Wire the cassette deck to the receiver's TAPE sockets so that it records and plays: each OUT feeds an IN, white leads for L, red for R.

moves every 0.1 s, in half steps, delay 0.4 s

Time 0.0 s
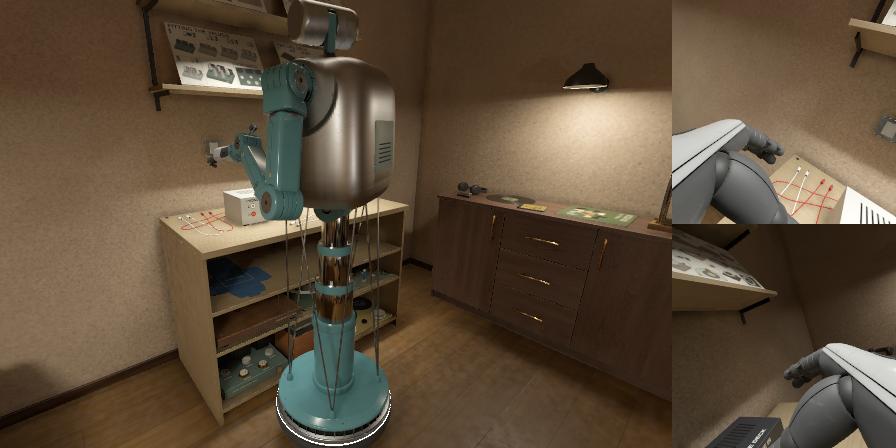C517 R472535659448539576571470564096t515488623i521606624m504606625e545537629 L405537559497547588600503503096t515512623i521394624m504394625e465552464

hold
R497498512e502500498 L490496506
R495496530e506502494 L475490513
R489492556e507504488 L455480522
R486488581e503510482 L439472529
R486484595e495516478 L439474529
R485484597e486510493 L451480522
R488486582 L471486513
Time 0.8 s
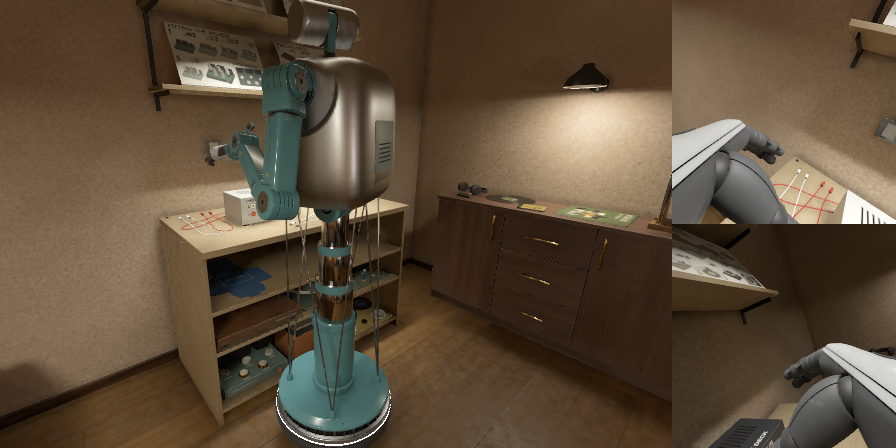C517 R471534666449540576571470564096t515488623i521606624m504606625e546538627 L400535562497547588600503503096t515512623i521394624m504394625e459552467

R491490558
R496494534
hold
R500498502
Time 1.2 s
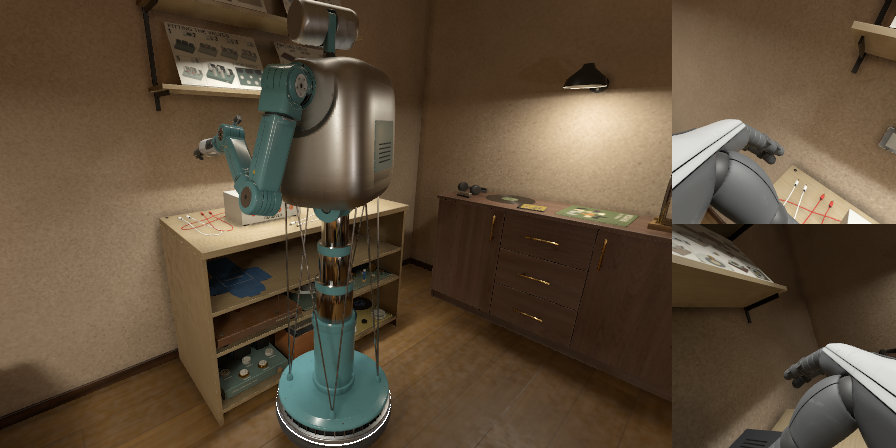C517 R468531685449540576571470564096t515488623i521606624m504606625e544539626 L389530567497548588600502502096t515512623i521394624m504394625e448551474

hold
hold
R500504500e496510494 L500504500e506506506
R500516500e493530480 L500516500e515520517
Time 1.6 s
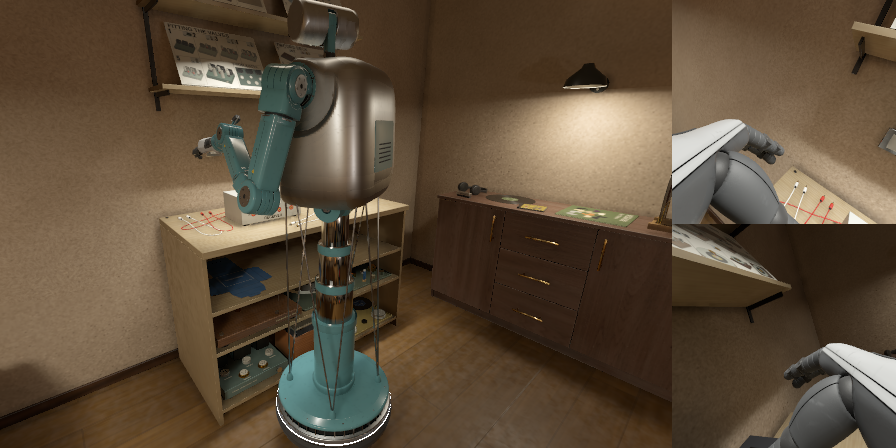C517 R467530689448540576571470564096t515488623i521606624m504606625e543538628 L389530567497548588600503503096t515512623i521394624m504394625e448551474

R500530500e489550471 L500532500e521538523
R500544500e488562467 L498544500500500498500e523548525
R498552500e490564467 L498552500e525550523
R498554500e491560470 L500554500e525548517
R500548500e493554478 L500548500e519546515
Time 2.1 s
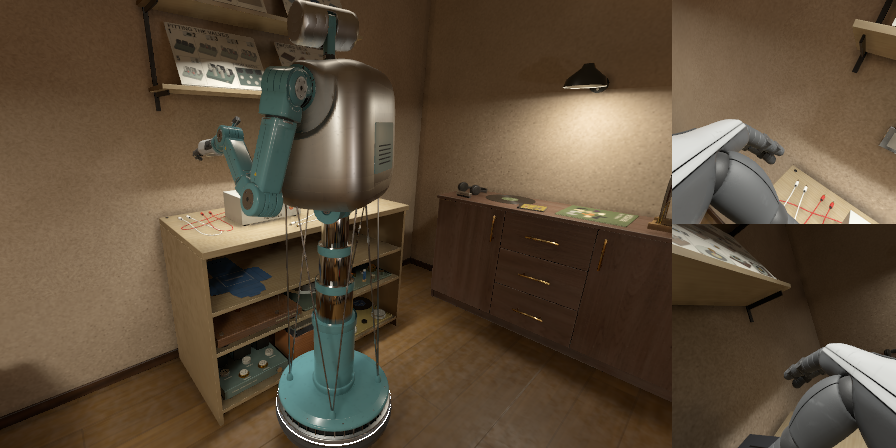C517 R467533689449540576571470564096t515488623i521606624m504606625e543541626 L389533567497548588600502503096t515512623i521394624m504394625e450553476

R500542500e493550484 L500542500e511544515
R500540500e493548488 L500540500e509544514
R500542500e493550486 L500542500e509544514
R500542500e493550486 L500542500e509544514
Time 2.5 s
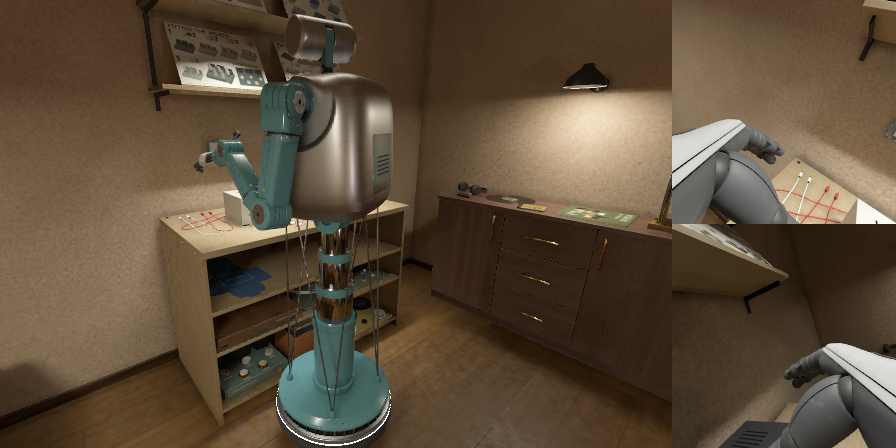C517 R467544689449540576571470564096t515488623i521606624m504606625e540554620 L389544567497547588600502502096t515512623i521394624m504394625e455563480

R500540500e491550486 L500542500e511544515
R500540500e491550484 L500540500e511544517
R500536500e489550483 L500534500e509544520
R502522500e489544487 L502522500e507538524
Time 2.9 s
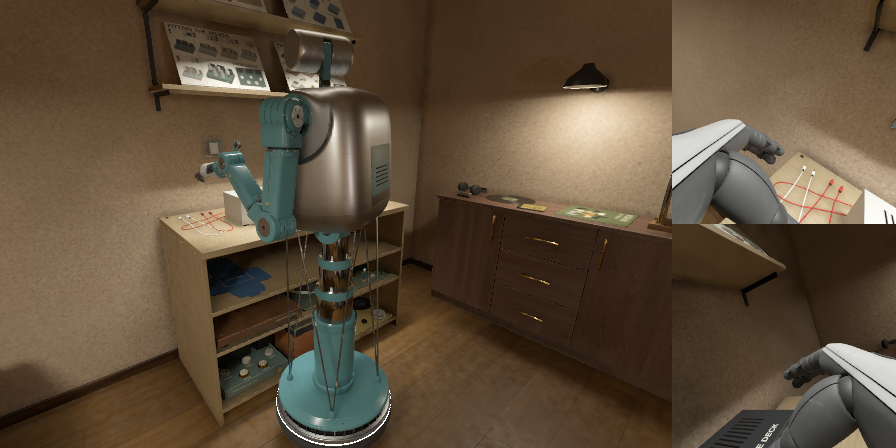C517 R467554689449540576571470564096t515488623i521606624m504606625e539568616 L389554567497547588600502502096t515512623i521394624m504394625e458575484

Re490524490 Le507518520
L500500500
hold
hold
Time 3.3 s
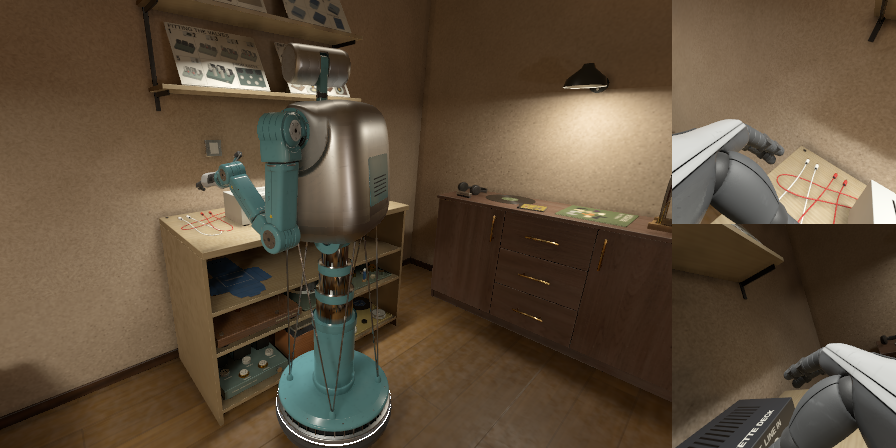C517 R467561689448540576571470564096t515488623i521606624m504606625e537578612 L389561566497547588600502503096t515512623i521394624m504394625e460584488

hold
hold
Li499500500m500508500
Li497500500m500530494
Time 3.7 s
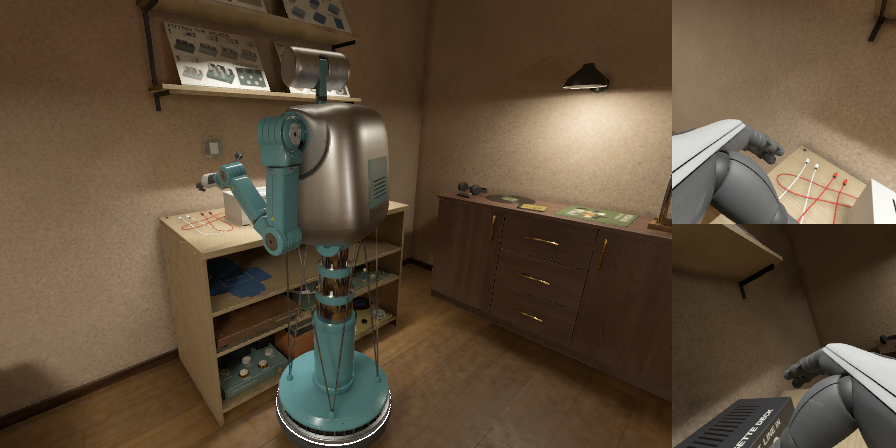C517 R467561689449540576571470564096t515488623i521606624m504606625e536579612 L389561566497547588600502503096t515512623i521394624m504394625e461584489

Li495500500m501553474
Li495500500m502553453
Lm502532456
Lm501511473
hold
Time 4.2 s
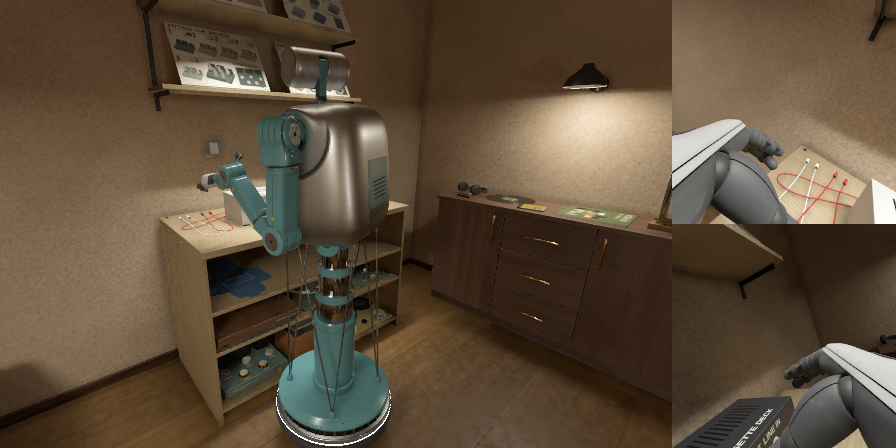C517 R467561689449540576571470564096t515488623i521606624m504606625e536579612 L389561567497547588600502503087t515512623i518394624m505424619e461584489

hold
Lm500500499
hold
hold
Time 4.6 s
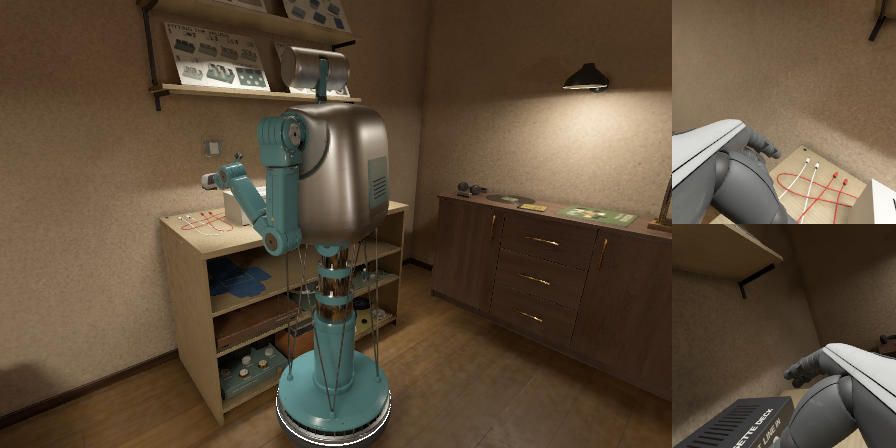C517 R467561689449540576571470564096t515488623i521606624m504606625e536579612 L389561566497547588600502503072t515512623i515395624m506456576e461584489

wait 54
B501499497
B502496490
B504493480
B506489470
B508486461
B510483453
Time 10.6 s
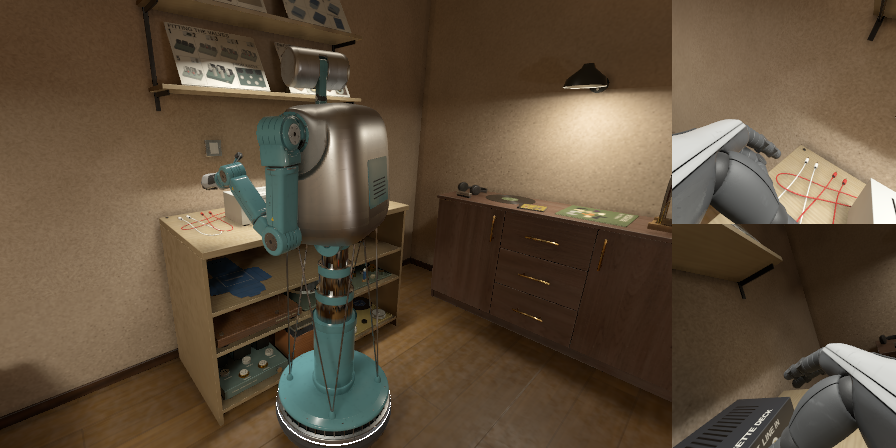C517 R469561690450540577572470563096t515488623i521606624m504606625e537579612 L389561569498547588600502501072t515512623i515395624m506456574e460584490

B511480445
B512477439
L502500502500500502500 B513475433
B514473429
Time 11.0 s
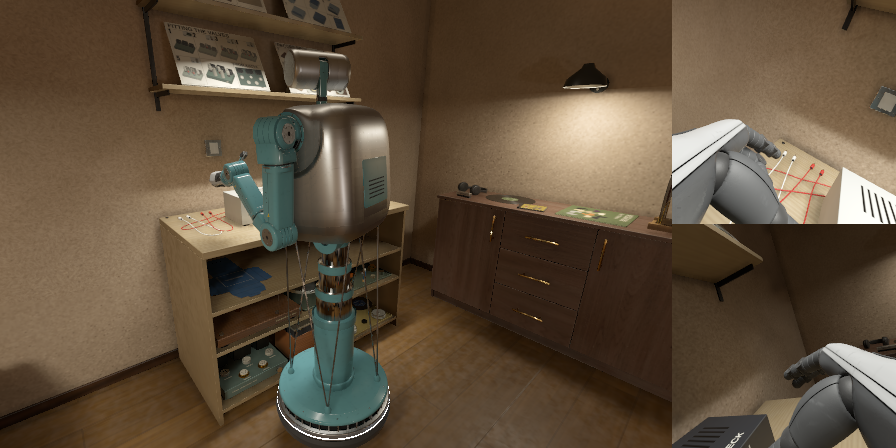C517 R484561699457540581577470556096t515488623i521606624m504606625e543579613 L393561585507547588600502492072t515512623i515395624m506456574e457584498

L500500500 B515472425
B515472423
B515471422
B515471423
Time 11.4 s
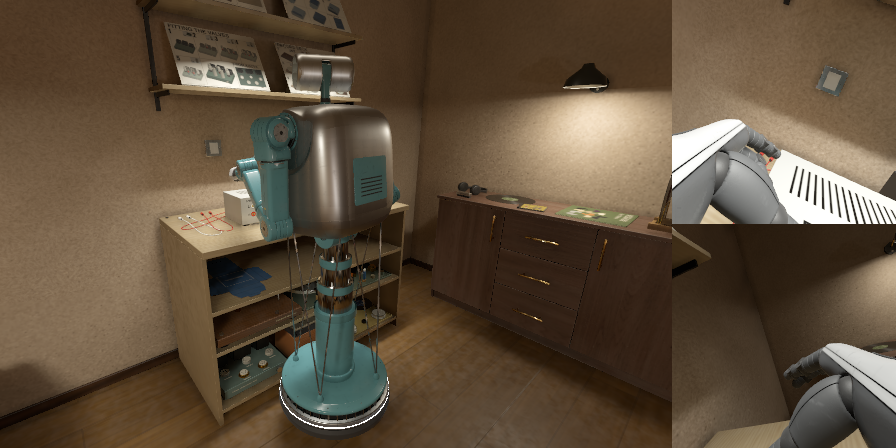C517 R523561712476540589588470537096t515488623i521606624m504606625e562579616 L408561622526548584595502469072t515512623i515395624m506456574e450584525

B514472425
B514473428
B513475432
B512477437
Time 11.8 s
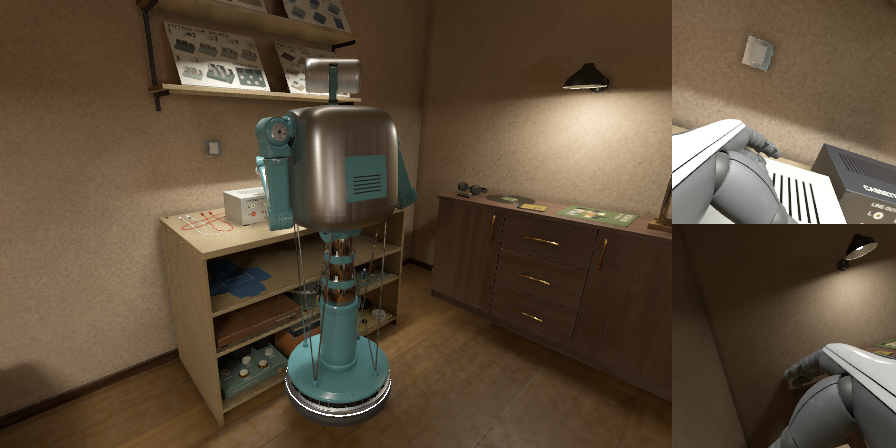C517 R566561716498540592594470515096t515488623i521606624m504606625e581579613 L433561656545548575585502447072t515512623i515395624m506456574e450584552

B511480444
B510482452
B508485460
B507489468
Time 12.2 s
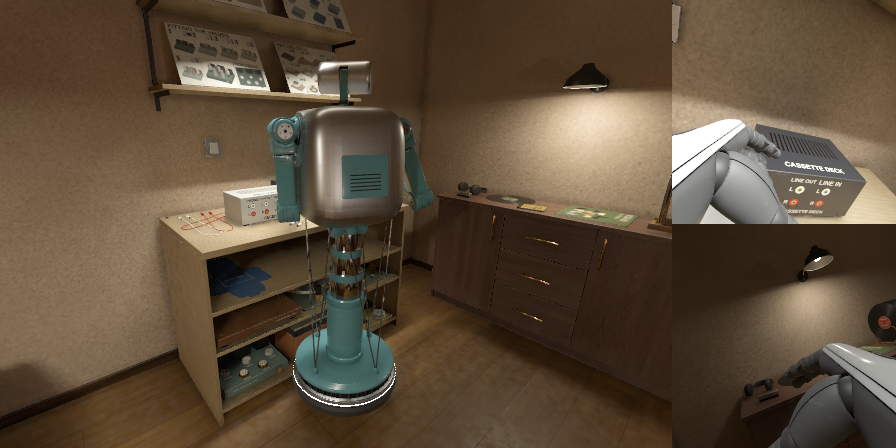C517 R604561711518540590595470494096t515488623i521606624m504606625e596579607 L461561681560548564572502430072t515512623i515395624m506456574e456584575

B505492477
B503496487
hold
hold
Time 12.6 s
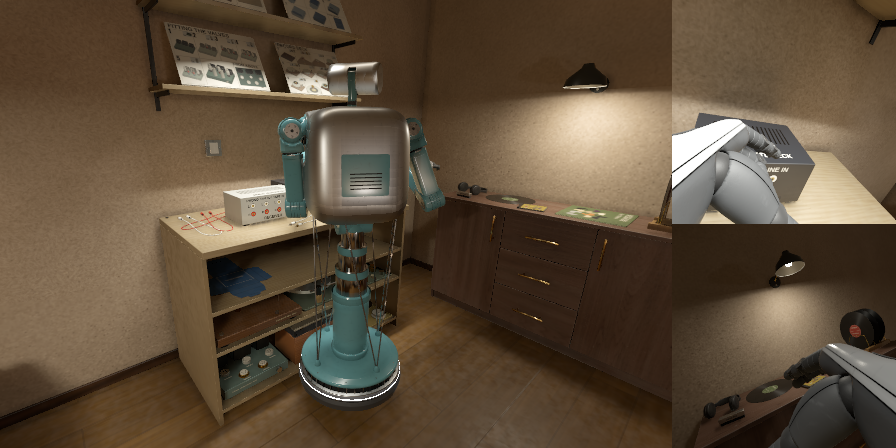C517 R626561704530540587594470482096t515488623i521606624m504606625e605579602 L481561692568548555562503422072t515512623i515395624m506456574e462584588

hold
hold
hold
hold
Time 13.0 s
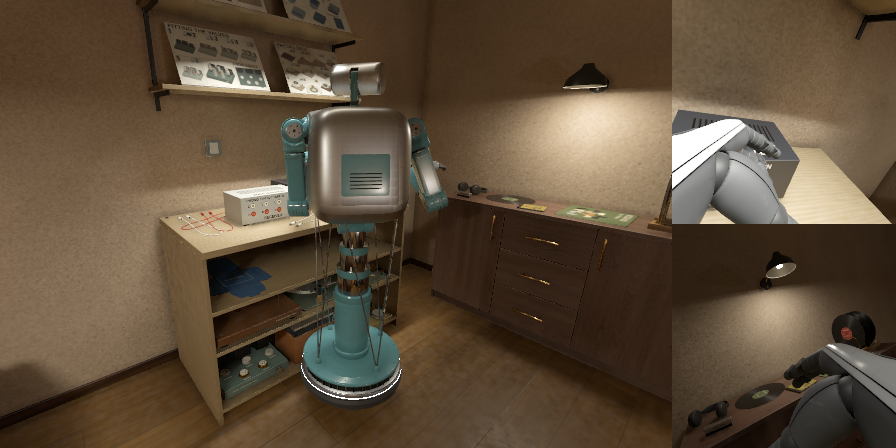C517 R629561702532540586593470479096t515488623i521606624m504606625e606579601 L484561694570548554560502420072t515512623i515395624m506456574e463584591

hold
hold
hold
hold
hold
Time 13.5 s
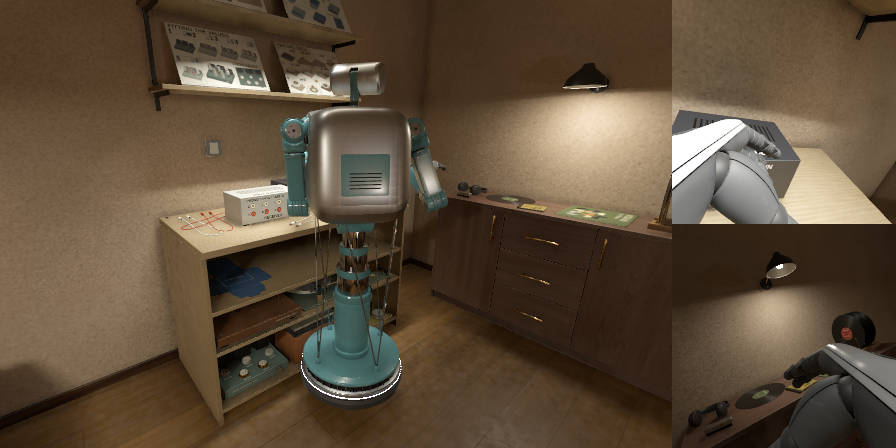C517 R629561702532540586593470479096t515488623i521606624m504606625e606579601 L484561694569548554560502420072t515512623i515395624m506456574e463584590

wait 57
L498494506504500506500
L495486514511500515500
L493476522521502527500
L493464530530502539500e461498526
L492448538540502552500e448494536
L494436542547504564500e442490541
L498424540557504575500e434484547
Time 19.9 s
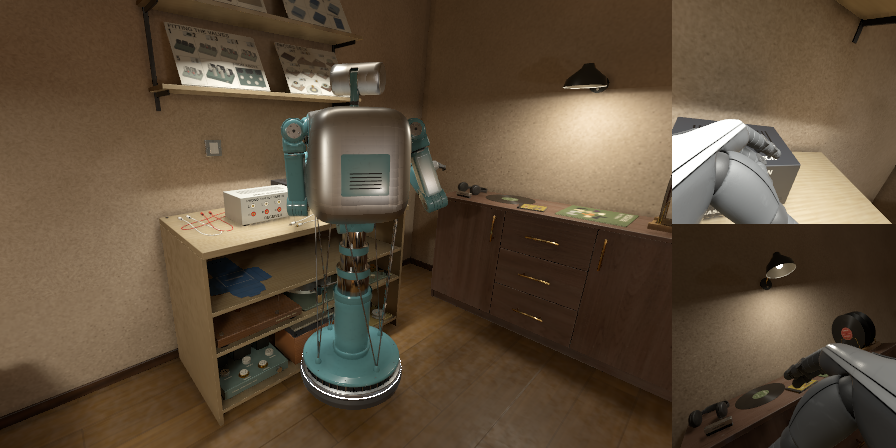C517 R629561702532540586593470479096t515488623i521606624m504606625e606579601 L483560696567549556560508420072t515512623i515395624m506456574e462584592

L506414536564504587500e426478551
L515406529571504599500e419468554
L527406517579504610500e411456554
L540418504584506620500e405444552
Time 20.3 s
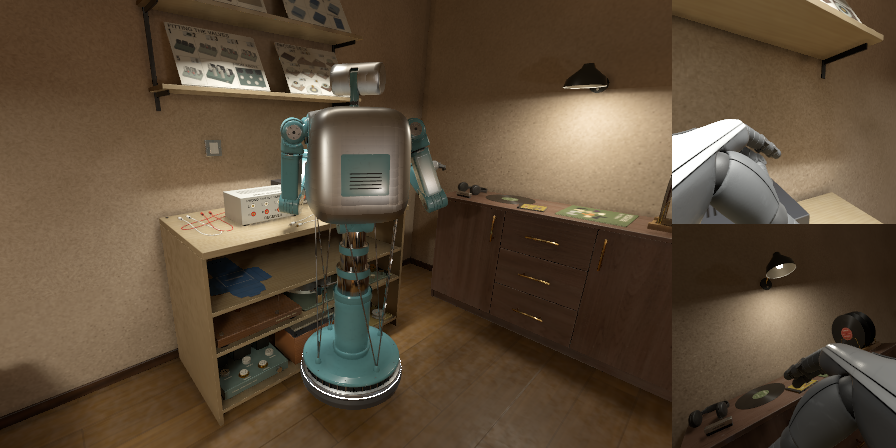C517 R629561702532540586593470479096t515488623i521606624m504606625e606579601 L481549704549554569547550427072t515512623i515395624m506456574e452583599

L548438494588506628500e404434550
L551468486590508636500
L543506482589510642500
L523544483587512648500
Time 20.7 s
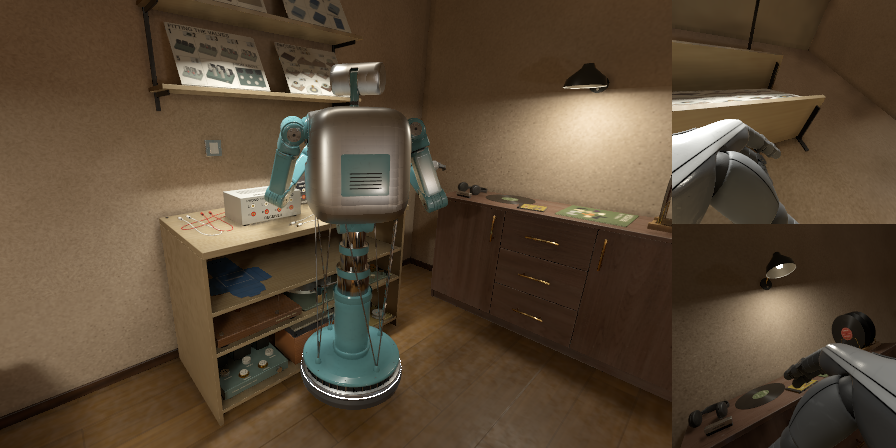C517 R629561702532540586593470479096t515488623i521606624m504606625e606579601 L483529711517534592489594467072t515512623i515395624m506456574e435576611

L490582490581514652500
L444612499571516653500
L390630507557518655500
L335632510543516652500
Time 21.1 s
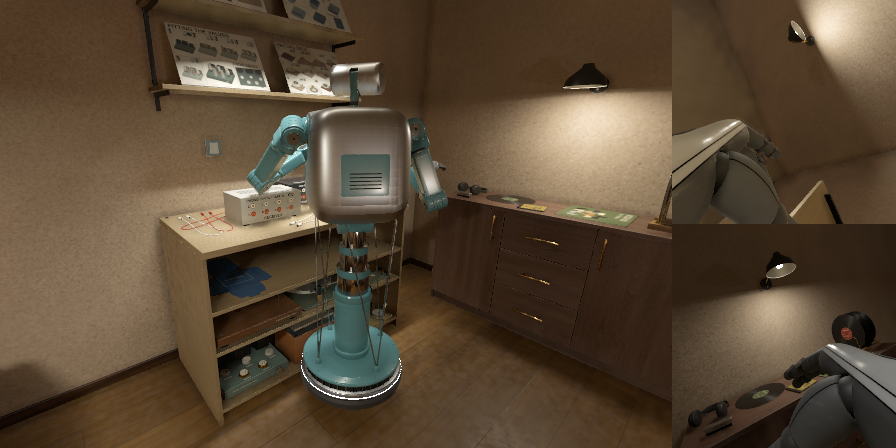C517 R629561702532540586593470479096t515488623i521606624m504606625e606579601 L493520708514481597412542521072t515512623i515395624m506456574e415560620

L287618506527514645500e446408453
L250596492510510639500e455414444
L227568471494504628500e465424440
L220542447483498613500e473438437
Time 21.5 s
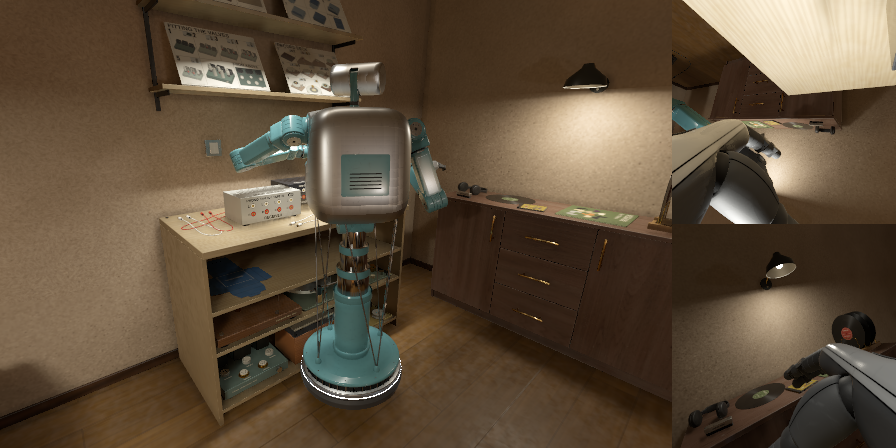C517 R629561702532540586593470479096t515488623i521606624m504606625e606579601 L480545707562477575446418520072t515512623i515395624m506456574e394533616

L231516423473494599500e479450433
L256498405466488585500e487464439
L287486392463484570500e491472444
L323480390463482556500e496482450
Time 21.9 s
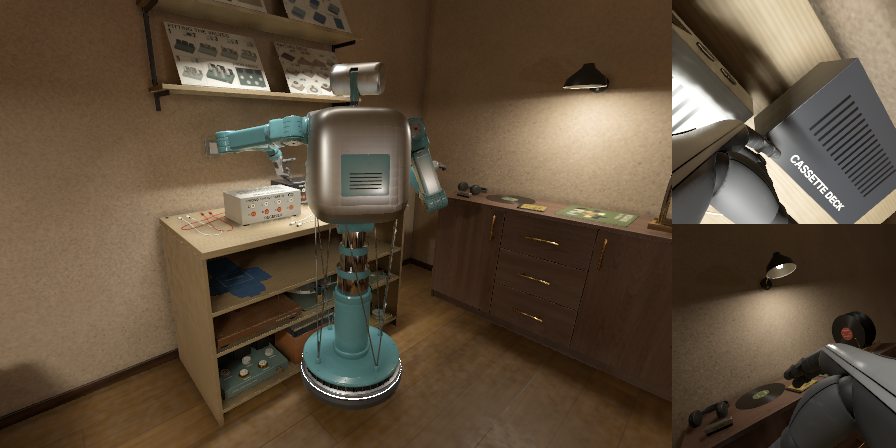C517 R629561702532540586593470479096t515488623i521606624m504606625e606579601 L425566703560539570540410516072t515512623i515395624m506456574e386517603

L361478395468482543500e496490456
L394482409472484533500
L425486428479488523500
L456490454485492513500
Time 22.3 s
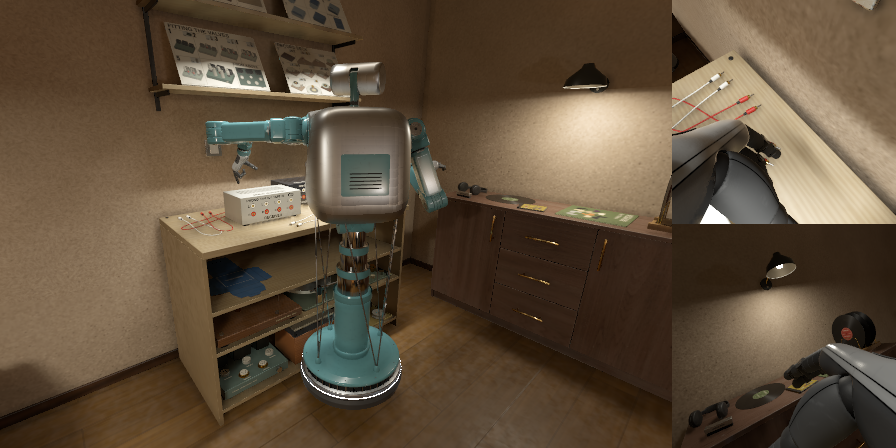C517 R629561702532540586593470479096t515488623i521606624m504606625e606579601 L373567681520579558579453538072t515512623i515395624m506456574e383511590

L481496479
L494498496498498502500
hold
L502500502
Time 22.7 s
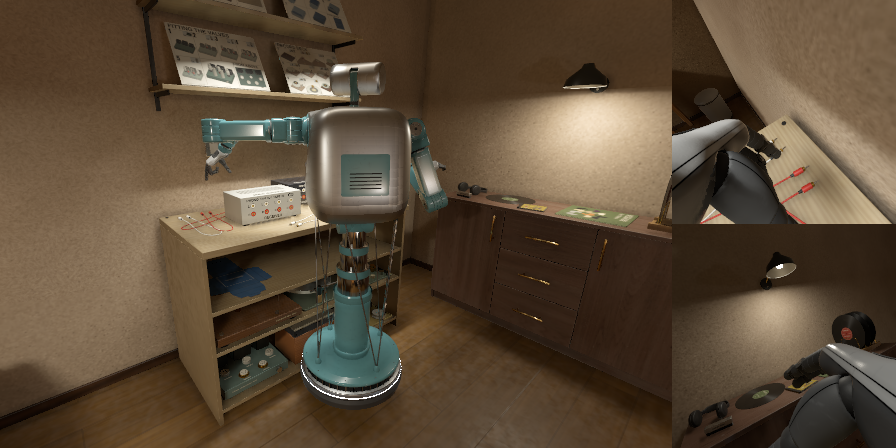C517 R629561702532540586593470479096t515488623i521606624m504606625e606579601 L352564664497590544582477552072t515512623i515395624m506456574e383510584

hold
L502502500t500499500i500505501
L502512500t500495502i500506502
L500528500i500506501
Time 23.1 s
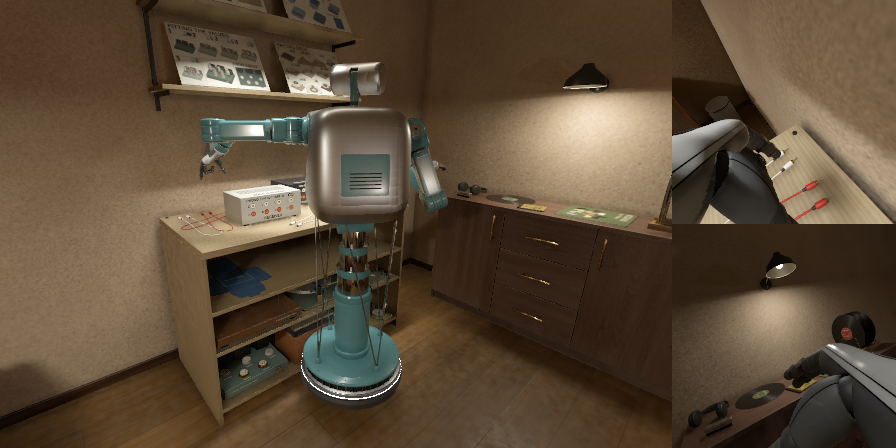C517 R629561702532540586593470479096t515488623i521606624m504606625e606579601 L350563661494591541582481554072t515512623i515395624m506456574e383510583

L500550500t500490501i500509501
L500566500t500488500i500513496
L502574500t500488498i500512493
L502576500t500490493i500511487
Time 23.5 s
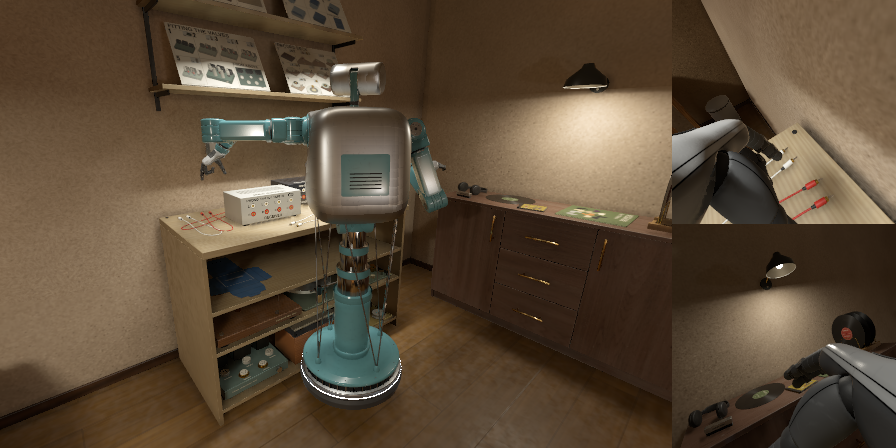C517 R629561702532540586593470479096t515488623i521606624m504606625e606579601 L350566661494591541582481554066t515509624i515400625m506456574e383510583

L502564500t500489486i501511485
L500548500t500490484i501510489
L500526500t500491488i501510495
L500510500t501489494i501509499
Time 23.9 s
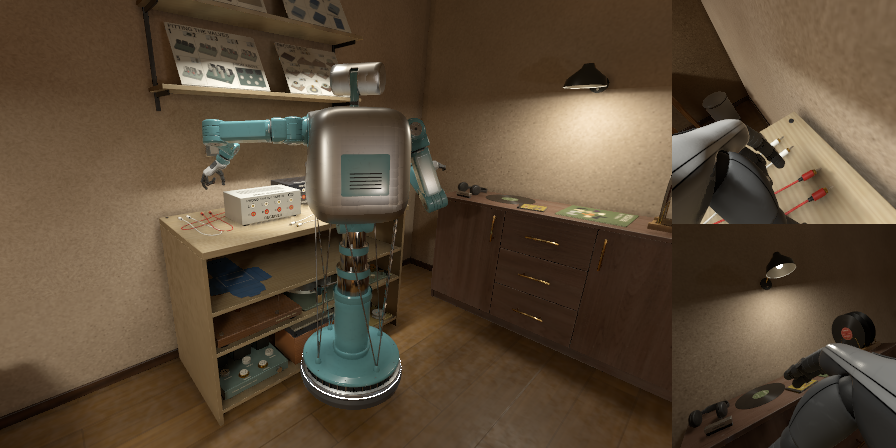C517 R629561702532540586593470479096t515488623i521606624m504606625e606579601 L350579661494591541582481554045t515496624i515415621m506456574e383512585

Lt501490498i500505500
Lt501495499i501504499
Li500502500
hold
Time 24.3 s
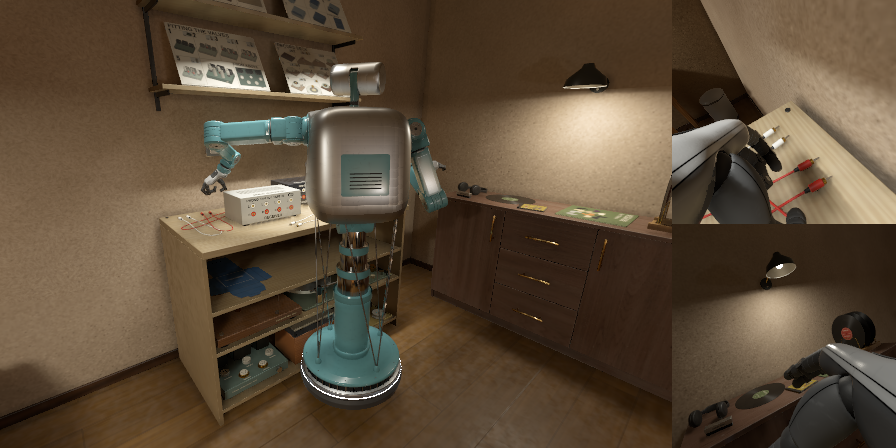C517 R629561702532540586593470479096t515488623i521606624m504606625e606579601 L350588661494591541582481554024t516482607i517429608m506456574e383514588

Lt500498500
Lt500499500
L496504500t500500501
L486516499t500499500i500501499
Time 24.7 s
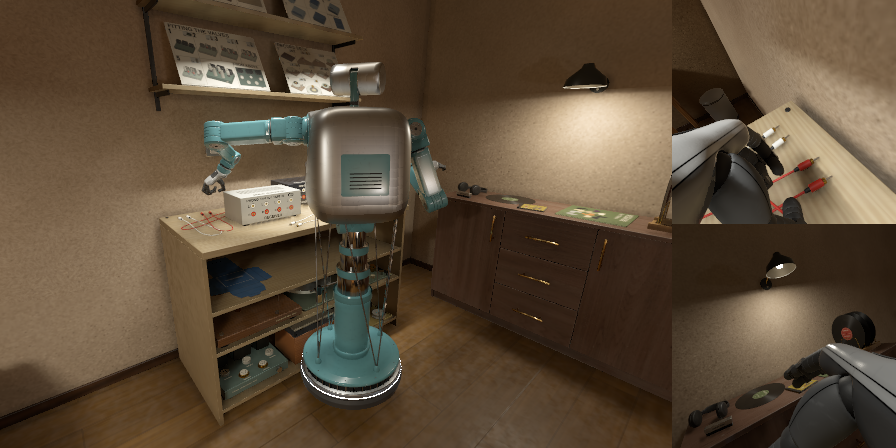C517 R629561702532540586593470479096t515488623i521606624m504606625e606579601 L350588661494591541582481554017t517477606i517432608m506456574e383514588

L474530499500500498500t501496499i501505498m500500498
L464542498502500496500t500499500i500501500m500501500e501504518
L456550498t500499500i500499500m500500501
L454552498502500498500m500500501
L454554496502500498500
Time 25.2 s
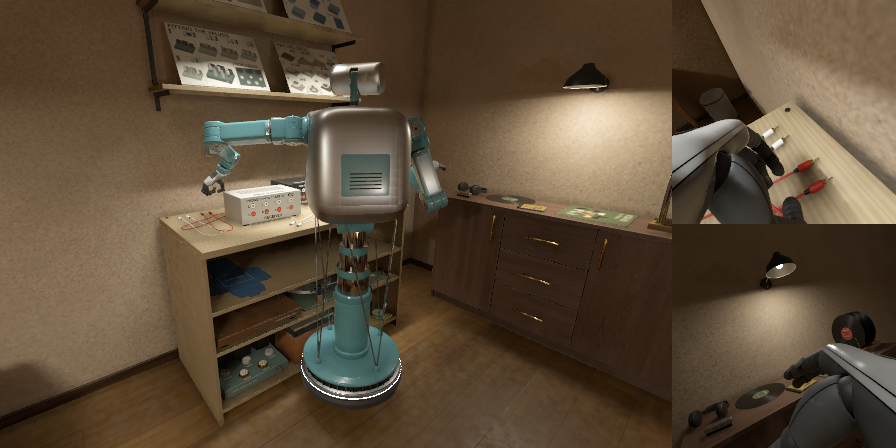C517 R629561702532540586593470479096t515488623i521606624m504606625e606579601 L348590661494591541582481554015t517475607i517433608m506456574e384515589

L456552498502498498500
L462546498502498498500
L474536499
L486528497
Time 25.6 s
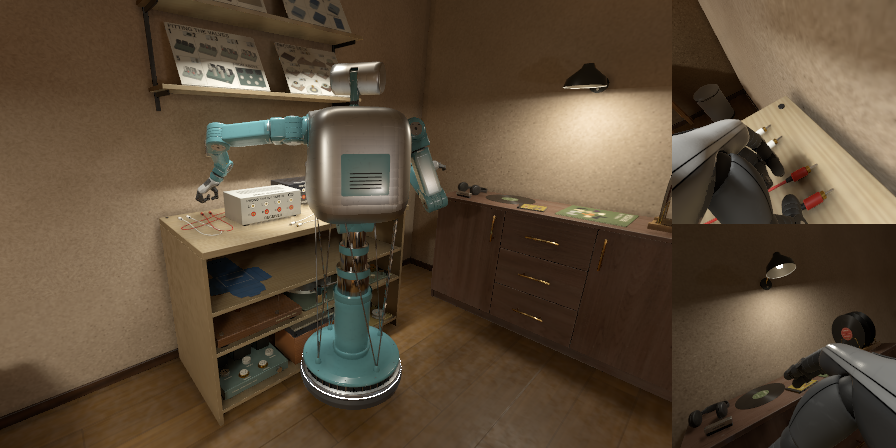C517 R629561702532540586593470479096t515488623i521606624m504606625e606578601 L339601661497591542581478554013t517473606i517433607m506457574e384518595

L494524498500500500500
L498522500
L500520500
L500516500
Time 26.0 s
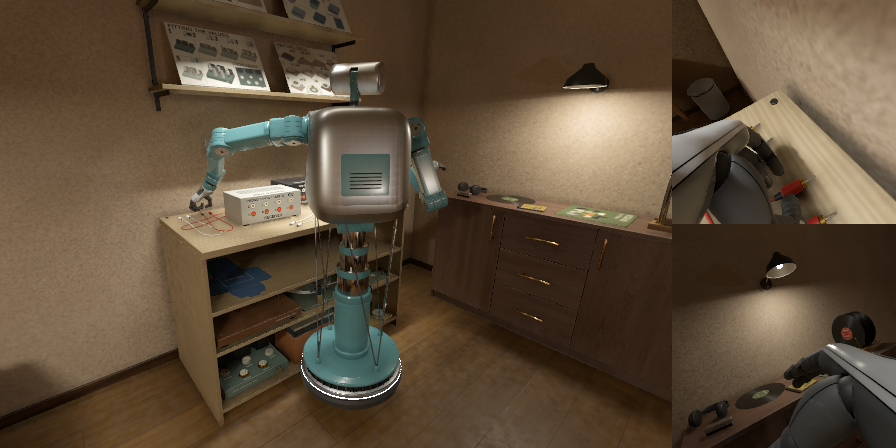C517 R629561702532540586593470479096t515488623i521606624m504606625e606578601 L332609660498590543580476554013t517473606i517433607m506457574e386522600

L500508500
Li500500501
hold
Lt501496500i500503501
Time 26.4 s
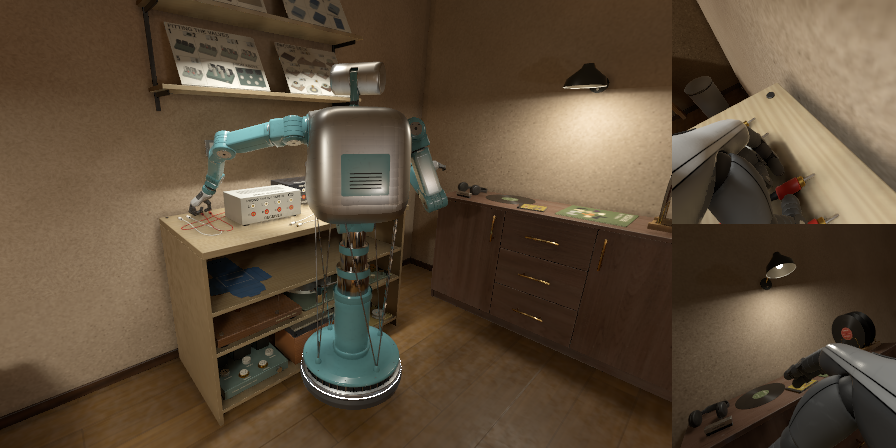C517 R629561702532540586593470479096t515488623i521606624m504606625e606578601 L332614660498590543580476554014t517473606i517433607m506457574e387525603

Lt500495500i500504500
L500504502i500505500
Lt500497500i500505500
Li500505500
Lt501498500i501505500
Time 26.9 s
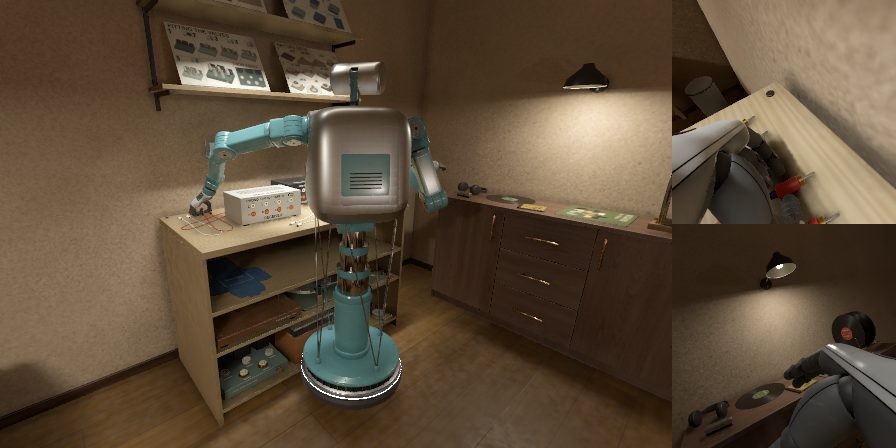C517 R629561702532540586593470479096t515488623i521606624m504606625e606578601 L331615660497590543580476554011t517472606i518434608m506457574e387525603

Lt500498500i500505500
Lt500497500i500505500
Lt500497500i501505500
Lt500500499i500501499
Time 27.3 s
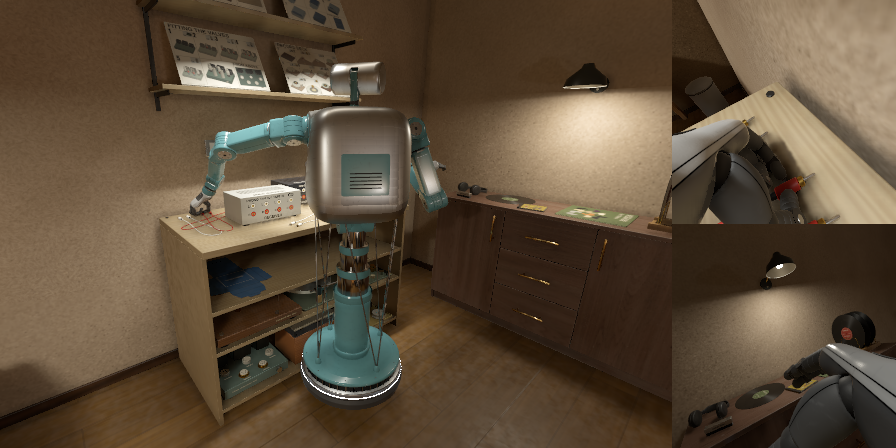C517 R629561702532540586593470479096t515488623i521606624m504606625e606578601 L331615660497590543580476555005t517468607i518439608m506457574e387525603

Lt501494496i502507496m500500498
Lt501488492i502512491m500500497
L502502500t502484491i503514490m500500497
L500502500t501487493i501512492m500500497
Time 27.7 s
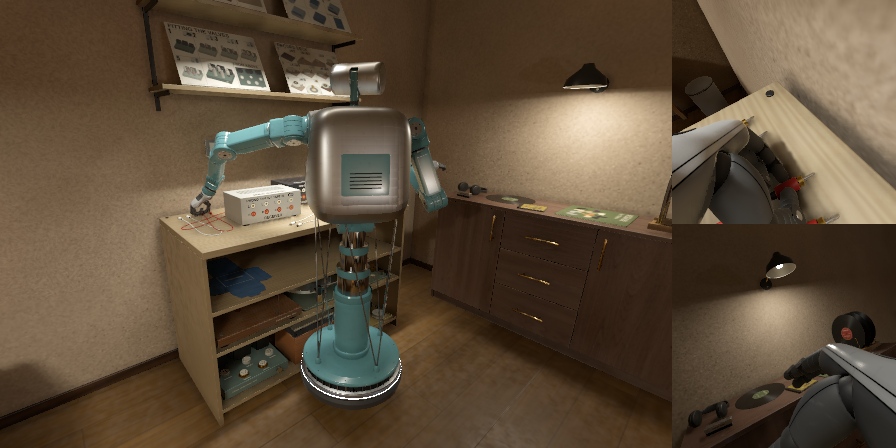C517 R629561702532540586593470479096t515488623i521606624m504606625e606578601 L331615660497590543580476554001t518466607i518443609m506457574e387525603

Lt501490496i499510495m500500497
L500504500t501492496i500508496m500500497
Lt501490495i501509496m500500497
Lt501491495i500507496m500500497
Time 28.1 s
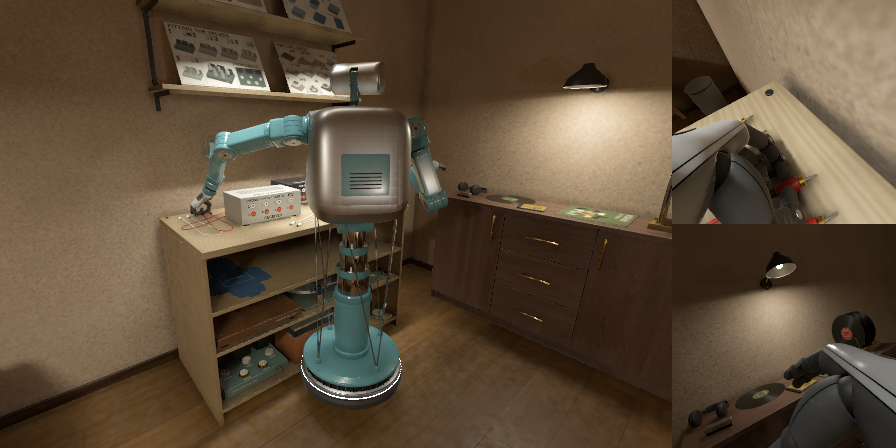C517 R629561702532540586593470479096t515488623i521606624m504606625e606578601 L332615660498590543580476554001t518466606i522444608m506457571e387525603

Lt501490494i502509495m500500497
Lt501488493i502510494m500500497
Lt501486492i502512493
L500506500t502485491i503513492m500499498
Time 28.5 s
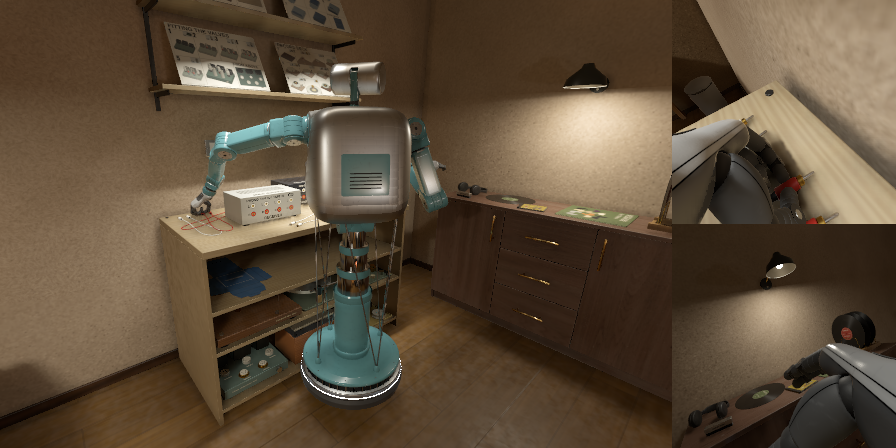C517 R629561702532540586593470479096t515488623i521606624m504606625e606578601 L331615660497590543581476554001t518466607i519444608m506457568e387525603

Lt502483490i503515491
L500504500i503515490
L502496500m500499499
L500482500i503515490
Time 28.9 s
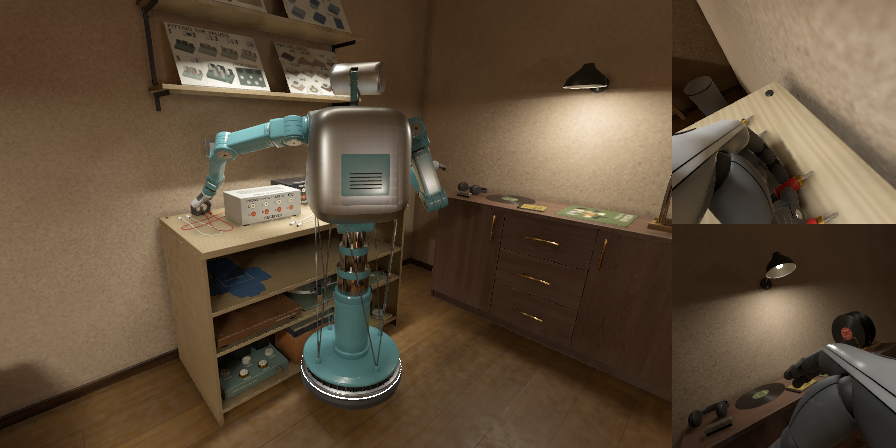C517 R630561702532540586593470479096t515488623i521606624m504606625e606578601 L331615660497590543581476554001t518466607i519444608m506456564e387525603

L500466498
L500458498t501487492i502511493
L502454496t501492495i501507496m500500499
L504448490
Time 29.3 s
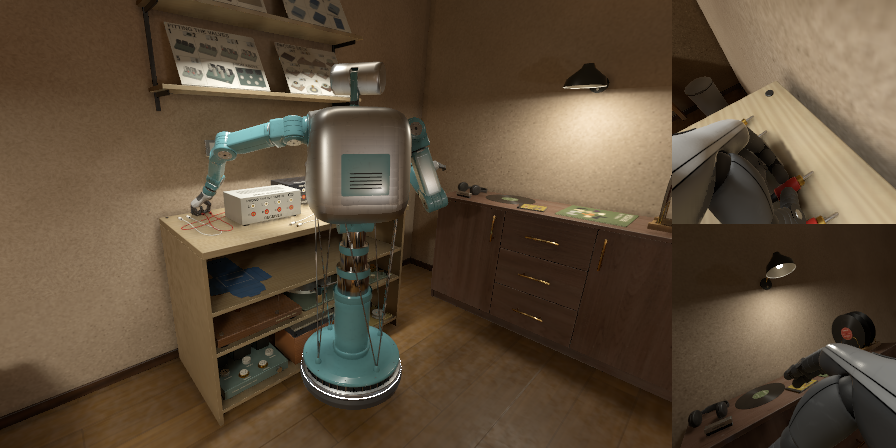C517 R629561702532540586593470479096t515488623i521606624m504606625e606578601 L332614660498590543581476554002t518466607i519444608m506455563e387524603

L511434480
L515416475m500500501
L517404471t501490495i501509494
L519400471t501488494i502511493
